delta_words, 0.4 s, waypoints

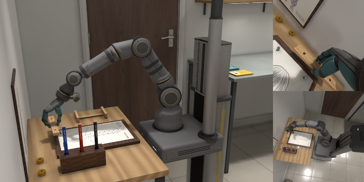R -362 540 1160, 0 100 0, -92 0 -39, 20, tips 13 23 104, 18 56 105, 3 57 105. Base. Camera 613, 0 32 95, 100 1 0

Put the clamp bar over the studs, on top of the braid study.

R right 45 down 14 near 48 cw 3 close 15t500507498i500496499m500498499 B500500500
